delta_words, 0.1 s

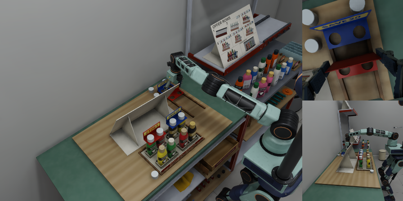R 77 1182 1298, -9 99 11, 76 0 66, 115. Base. Camera 1239, -4 70 71, 100 6 0

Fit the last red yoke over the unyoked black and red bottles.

R right 1 up 1 near 1 close 6 B500500500
